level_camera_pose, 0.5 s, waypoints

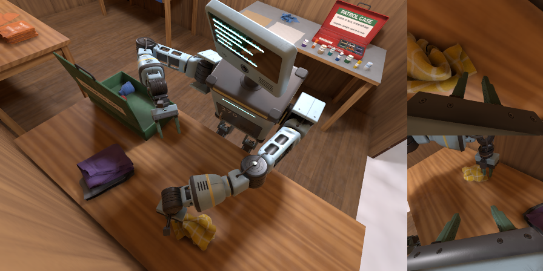R -71 714 513, 30 67 -68, -92 1 -40, 70. L -36 890 193, -1 100 -7, -94 1 34, 32. Base. Camera 941, 9 81 58, 99 -11 0
R482678378530567432408501460070 L491722298499600493406501534032 B500500500

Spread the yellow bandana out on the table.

L491732298499600496406501534032
